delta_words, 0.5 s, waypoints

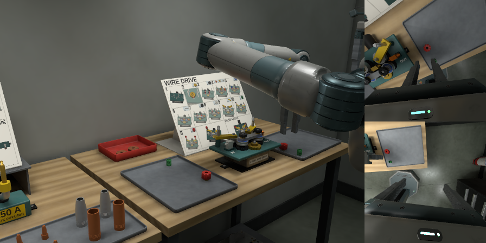R 699 178 1334, 0 100 0, 89 0 46, 128. L 399 400 1244, -1 100 -1, 94 1 34, 39. Base. Camera 499, 0 29 96, 100 -1 0

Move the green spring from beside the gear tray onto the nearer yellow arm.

R right 0 tipaway 0 L right 45 down 57 near 10 ccw 20 tipright 1 close 6 B500500500
